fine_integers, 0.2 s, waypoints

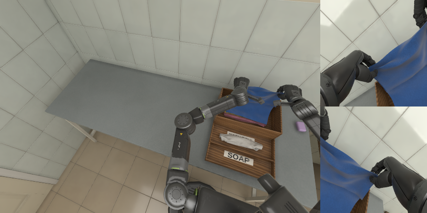R 730 -185 250, 47 4 -88, 88 9 47, 2, tips 16 42 122, 21 60 126, 4 59 125, -13 54 122, -28 55 109. L 730 20 238, 47 -4 -88, -88 9 -47, 5, tips 16 -41 122, 21 -62 126, 4 -62 125, -13 -56 121, -28 -58 109. Base. Camera 5 223 1010, 48 25 -84, 35 -93 -7
73045,-18546,25027,18569,20438,5096,207,1634,4237,12248,2133,6015,12581,416,5872,12515,-1255,5352,12198,-2777,5518,10929,73028,2029,23767,-18539,20452,-5046,544,1611,-4136,12199,2147,-6195,12574,355,-6164,12541,-1271,-5582,12140,-2773,-5768,10928,0,0,0

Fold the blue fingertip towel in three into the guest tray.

73368,-18546,24696,18475,20376,5084,0,1636,5249,11844,2024,5065,12225,435,5380,12299,-1256,5432,12196,-2770,5514,10930,73350,2028,23554,-18528,20407,-5196,0,1650,-5057,11835,2042,-5206,12201,379,-5753,12361,-1272,-5573,12141,-2771,-5763,10929,2,-10,0
